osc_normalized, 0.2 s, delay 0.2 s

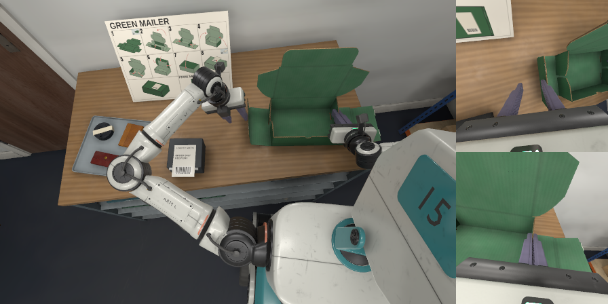R 529 -76 47, 84 9 -54, 11 -99 0, 2. L 462 286 80, 15 -27 -95, 11 -95 29, 49. Base. Camera 46 234 819, 35 9 -93, 11 -99 -5

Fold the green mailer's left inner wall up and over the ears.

[0.000, 0.000, 0.000, 0.000, 0.000, 0.000, 1.00, 0.015, -0.142, 0.079, 0.109, -0.020, 0.008, -0.09, 0.000, 0.000, 0.000]
